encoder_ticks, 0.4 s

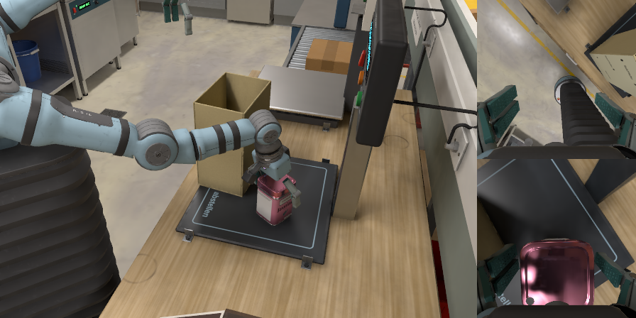R joints 56 10 37 11 -79 -19, 597 -289 82, 27 5 -96, 18 -98 0, 120. L joints 105 0 3 0 -107 0, 553 212 364, 0 0 -100, 0 -100 0, 120. Torso joints 481. Camera 113 -927 775, 40 70 -60, 87 -49 1
2690,2163,2474,2168,1151,1837,120,3237,2048,2079,2048,825,2048,120,481

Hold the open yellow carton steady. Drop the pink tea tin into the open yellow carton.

2673,2169,2556,2173,1086,1847,120,3242,2048,2070,2048,830,2048,120,481
